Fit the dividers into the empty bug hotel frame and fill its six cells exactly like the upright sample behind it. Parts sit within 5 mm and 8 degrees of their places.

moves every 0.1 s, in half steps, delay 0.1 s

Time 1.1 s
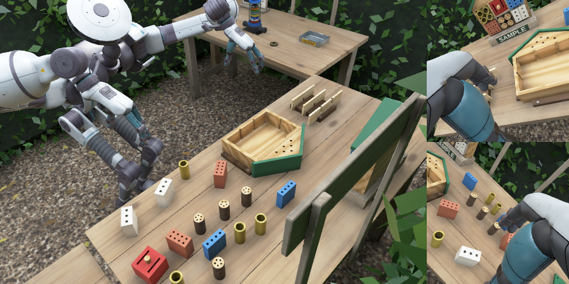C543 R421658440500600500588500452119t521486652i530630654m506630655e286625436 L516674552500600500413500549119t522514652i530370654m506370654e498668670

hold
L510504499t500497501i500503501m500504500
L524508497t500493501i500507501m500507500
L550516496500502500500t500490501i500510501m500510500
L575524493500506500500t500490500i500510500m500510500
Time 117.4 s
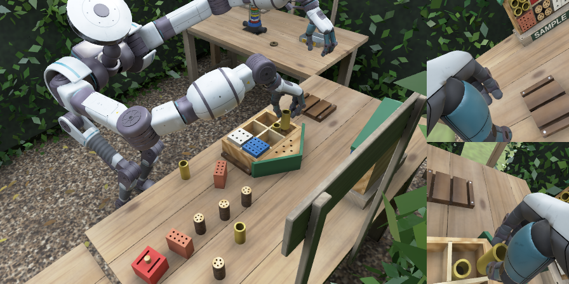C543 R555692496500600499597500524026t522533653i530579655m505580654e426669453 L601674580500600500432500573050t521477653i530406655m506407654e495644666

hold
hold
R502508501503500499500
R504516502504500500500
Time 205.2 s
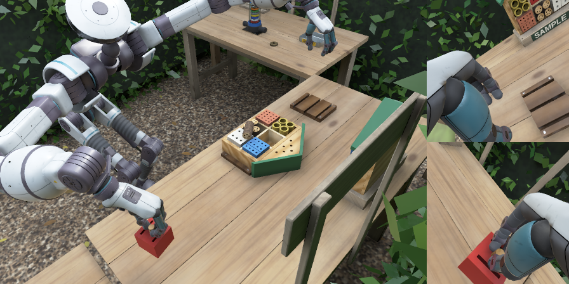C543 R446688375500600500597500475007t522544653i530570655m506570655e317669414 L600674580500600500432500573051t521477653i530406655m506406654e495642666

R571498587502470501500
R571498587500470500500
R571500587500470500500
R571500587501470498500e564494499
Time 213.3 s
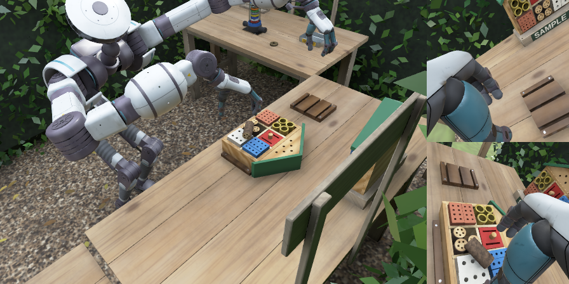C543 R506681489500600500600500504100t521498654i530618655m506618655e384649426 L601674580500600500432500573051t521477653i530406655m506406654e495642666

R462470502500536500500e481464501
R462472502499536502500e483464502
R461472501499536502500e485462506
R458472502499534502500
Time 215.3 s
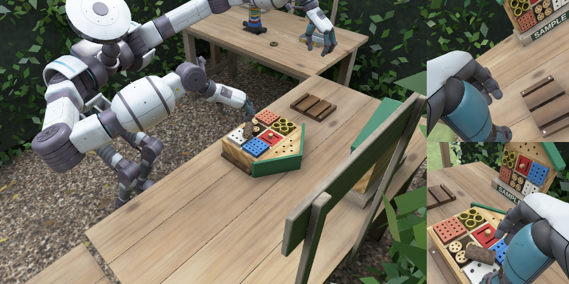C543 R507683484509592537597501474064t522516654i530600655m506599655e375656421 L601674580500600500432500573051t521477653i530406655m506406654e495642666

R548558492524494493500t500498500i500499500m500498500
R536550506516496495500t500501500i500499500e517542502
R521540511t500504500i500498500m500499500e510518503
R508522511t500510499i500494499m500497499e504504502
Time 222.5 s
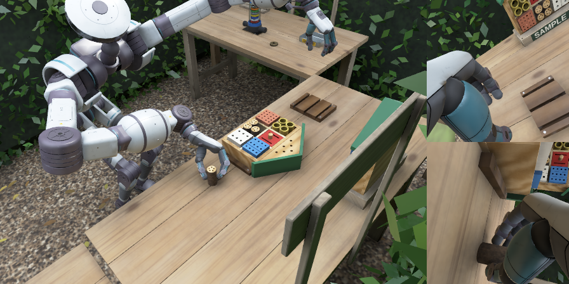C543 R482726450502552415600502503033t522530653i530583654m506584655e376659421 L601674580500600500432500573051t521477653i530406655m506406654e495641666

Rt500497500i500503500m500503500
Rt500493500i500507500m500508500
Rt500493500i500508500m500508500
hold
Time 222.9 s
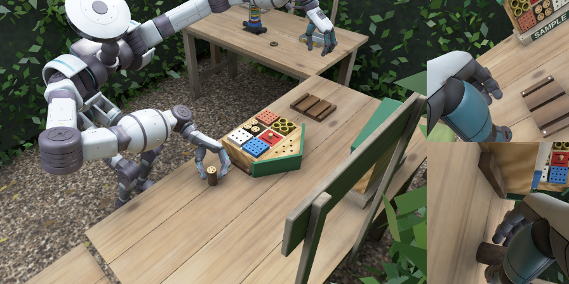C543 R482726450502552415600502503043t522526653i530588654m506590655e376659421 L601674580500600500432500573051t521477653i530406655m506406654e495641666

hold
hold
R501498503
R501490514
R500478530t500502501m500499500
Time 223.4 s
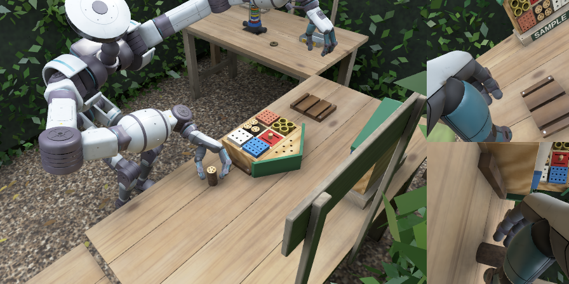C543 R482726450502552415600502503050t522523653i530592654m506593655e376659421 L601674580500600500432500573051t521477653i530406655m506406654e495641666

R498454542t500503500i499499500
R497434546t500507499i499497500m500497499e518464512
R500430534504500500500t500501500i500501501m500499500e506462510
R500442516512500500500t500498500i500500501e489468503
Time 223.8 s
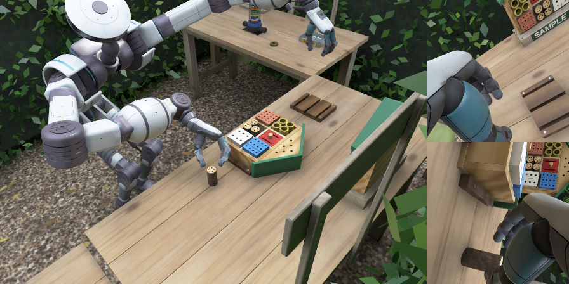C543 R482713459502553415600502504043t522527653i530591654m506591654e379653423 L601674580500600500432500573051t521477653i530406655m506406654e495641666

R499460497523502499500
R500472491534504500500i500499500
R501478485538504500500
R501484482540502501500
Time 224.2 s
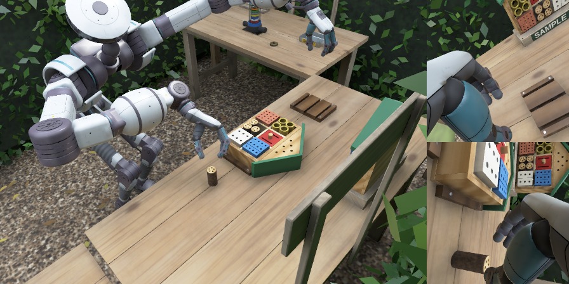C543 R482707459500570429600501502047t521524653i530591655m506591655e371651421 L601674580500600500432500573051t521477653i530406655m506406654e495642666

R500488479540502501500
R501490478538502500500e451512485
R502494476539502499500e452508488
R500496475539502499500
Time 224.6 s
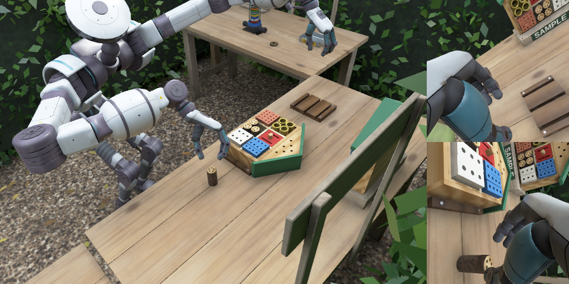C543 R482706456499588452600501501047t522524653i530591655m506591655e361654417 L601674580500600500432500573051t521477653i530406655m506406654e495641666

R501500473539502499500
R501502473539502499500
R500504475540502501500
R500504475538504500500
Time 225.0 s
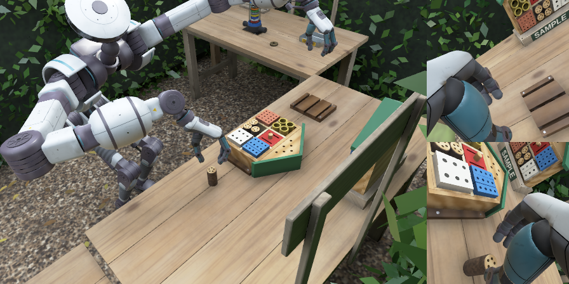C543 R482706452499597476600500499047t522524653i530591655m506591655e354657415 L601674580500600500432500573051t521477653i530406655m506406654e495641666

R500506475535504499500
R500506475529502497500
R500504484517500498500
hold
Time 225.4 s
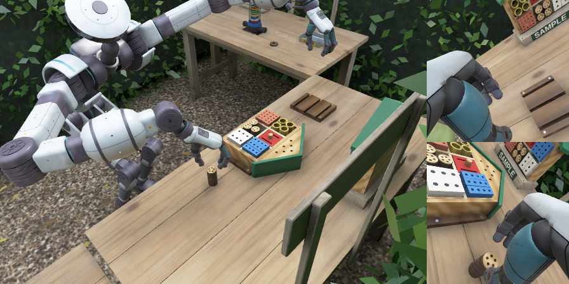C543 R482707448500600499600500498047t522524653i530591655m506591655e348662414 L601674580500600500432500573051t521477653i530406655m506406654e495641666

hold
hold
hold
R500520500
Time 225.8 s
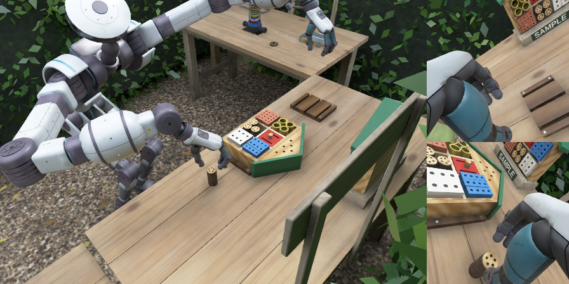C543 R482707448500600500600500498047t522524653i530591655m506591655e347663414 L601674580500600500432500573051t521477653i530406655m506406654e495641666

R500538500e498506499
R499548502
R499542502t500501501i500497500m500498500
R498528499t500505501i500493500m500495500
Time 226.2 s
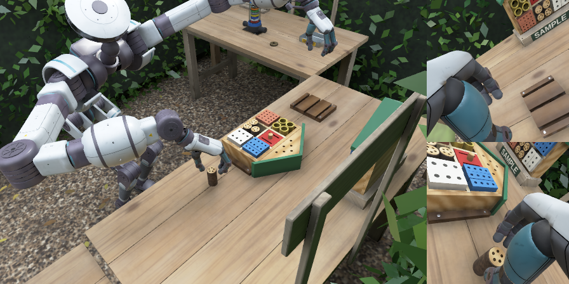C543 R482715448500600500600500498047t522524653i530591655m506591655e347664414 L601674580500600500432500573051t521477653i530406655m506406654e495641666

R498512499t500505500m500495500
R500504500t500506500i500493500m500495500
Rt500506500i500493500m500495500
Rt500505500i500493500m500495500
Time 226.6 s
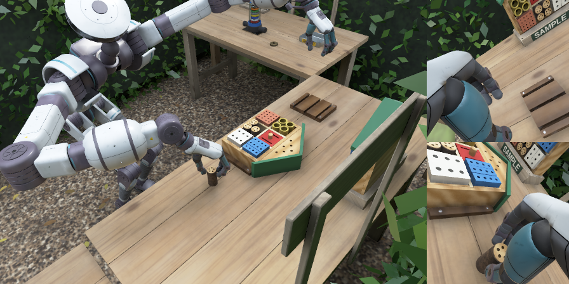C543 R482718448500600500600500498034t522530654i530583655m506585655e346666414 L601674580500600500432500573051t521477653i530406655m506406654e495641666

Rt500500499i500498500m500495500
Ri500499499m500495500
Rm500498500
Rt501511498i500491498m500499499
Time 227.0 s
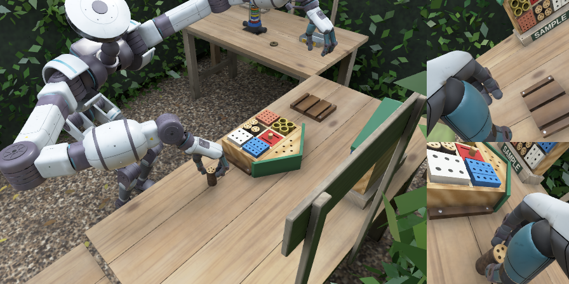C543 R482718448500600500600500498031t522529653i530580655m506580655e346666414 L601674580500600500432500573051t521477653i530406655m506406654e495641666

R500498500t501520496i500486497m500497498
R500484500t501520496m500496498
R500464500i499487496m500495498
R500434500i499486496e505476503
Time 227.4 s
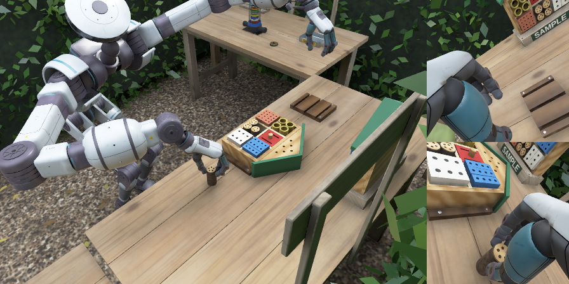C543 R482715448500600500600500498027t521532653i530579655m506580654e346666414 L601674580500600500432500573051t521477653i530406655m506406654e495641666

R502414501m500494498e507466504
R509406509t502520495i500485495e519462506
R518416521501500503500e534464509
R538440543501502503500t503521495i499485495e552464513
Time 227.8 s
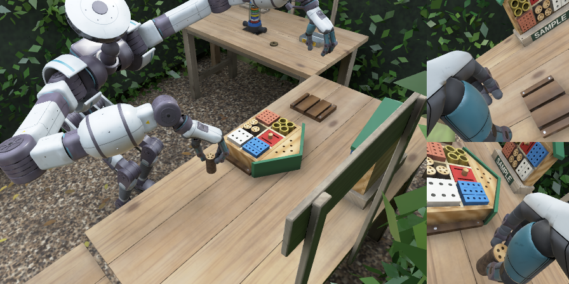C543 R484696450500600500600500498027t521532653i531579655m505580654e350658415 L600674580500600500432500573051t521477653i530406655m506406654e495641666

R557464563e575470518
R572484578498504499500t503523494i499484495m501494498e590474524
R576494582e590480526
R574500586500504500500t503524493i499483494m501493497e592480532
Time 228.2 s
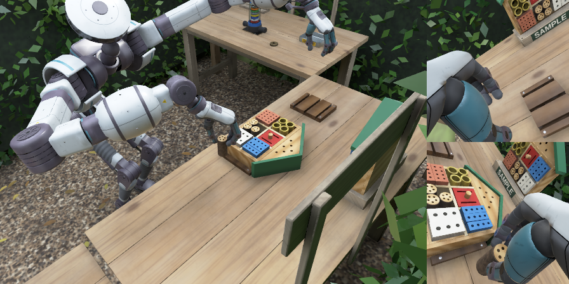C543 R496691463499600500600501496027t521532653i530579655m506580654e363653418 L601674580500600500432500573051t521477653i530406655m506406654e495642666

R573500583e592482536
R573500583500502500500e592484541
R575498584499504497500e588488543
R575502584499504497500e588490548
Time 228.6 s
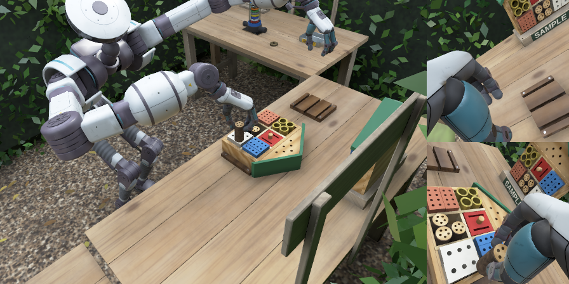C543 R514690483499600500600501493027t521532653i530579655m506580654e388648428 L601674580500600500432500573051t521477653i530406655m506406654e495641666

R573504583e587488554
R571502579501502498500e583490557
R563510573500504500500e575498555
R550506555e552494542
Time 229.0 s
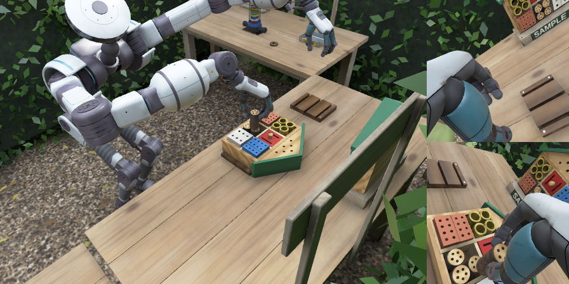C543 R527691498499600500600501491027t521532653i530579655m506580654e402647437 L601675580500600500432500573051t521477653i530406655m506406654e495642666

R530508537
R514504517
hold
hold
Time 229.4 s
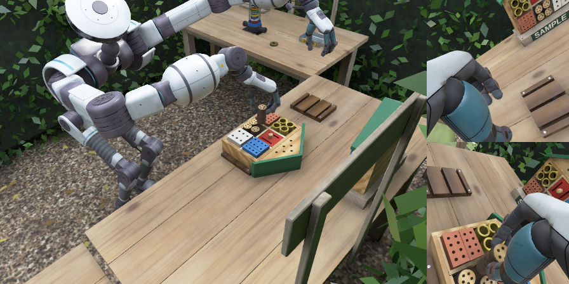C543 R533693505499600500600501490027t521532653i530579655m506580654e411646444 L601674580500600500432500573051t521477653i530406655m506406654e495641666

hold
R503502499500500496500
R505504498502500492500
R503506499
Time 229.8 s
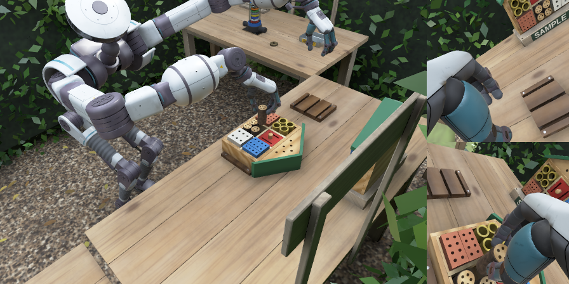C543 R534693504502600500600498490027t521532653i530579655m506580654e410647443 L601674580500600500432500573051t521477653i530406655m506406654e495641666

R501508498
R500510500
R500514500
R499518502
